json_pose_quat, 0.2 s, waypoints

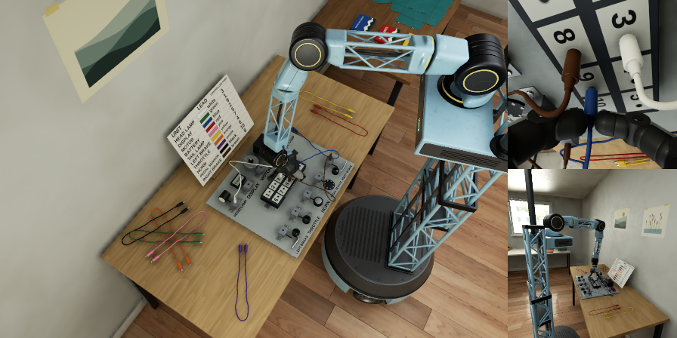R 536 64 75, -31 -39 -87, 78 -62 0, 5, tips 0 -16 158, 30 109 170, 0 12 161, -30 110 168. Base. Camera 468 1057 1657, 13 -51 -85, -97 -26 0
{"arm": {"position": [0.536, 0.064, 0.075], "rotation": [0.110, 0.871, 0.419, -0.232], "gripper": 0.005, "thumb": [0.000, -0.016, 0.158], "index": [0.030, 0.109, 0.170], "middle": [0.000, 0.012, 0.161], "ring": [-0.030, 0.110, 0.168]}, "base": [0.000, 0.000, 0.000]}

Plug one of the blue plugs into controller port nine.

{"arm": {"position": [0.536, 0.065, 0.066], "gripper": 0.000, "thumb": [0.000, 0.000, 0.147], "index": [0.030, 0.106, 0.171], "middle": [0.000, -0.014, 0.143], "ring": [-0.030, 0.102, 0.173]}}
